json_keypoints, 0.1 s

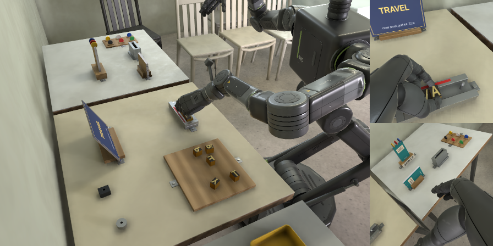R 366 -382 290, 40 64 -66, 68 -69 -25, 96, tips 15 -12 123, 21 106 124, 4 106 125, -13 107 122, -28 104 102. L 546 -10 44, 16 -54 -83, -96 -29 0, 10, tips 15 -30 124, 15 -66 125, 6 -45 63, -10 -43 56, -22 -42 51. Base. Camera 665 871 694, -11 -77 -63, -99 14 0
{"right": {"points": [317.3, -457.7, 368.9, 326.4, -341.5, 304.4, 405.1, -421.6, 275.4], "thumb": [15.0, -12.0, 123.1], "index": [21.1, 105.6, 124.2], "middle": [4.0, 106.3, 125.3], "ring": [-12.5, 106.7, 121.6], "little": [-28.2, 104.4, 102.2]}, "left": {"points": [526.3, 54.7, 143.7, 531.2, -14.2, 44.4, 560.1, -5.5, 44.4], "thumb": [15.2, -30.1, 124.2], "index": [14.9, -65.6, 125.0], "middle": [6.5, -45.0, 62.8], "ring": [-9.7, -43.0, 55.8], "little": [-22.1, -42.0, 50.6]}, "base": [0.0, 0.0, 0.000]}

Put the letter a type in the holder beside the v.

{"right": {"points": [317.4, -457.9, 368.8, 326.5, -341.6, 304.3, 405.2, -421.7, 275.3]}, "left": {"points": [525.3, 56.1, 140.1, 535.2, -11.3, 40.8, 554.4, -5.5, 40.8], "thumb": [16.3, -40.4, 121.5], "index": [16.5, -54.9, 122.1], "middle": [6.5, -44.3, 62.5], "ring": [-9.8, -43.2, 55.7], "little": [-21.8, -42.0, 50.5]}, "base": [0.0, 0.1, 0.000]}
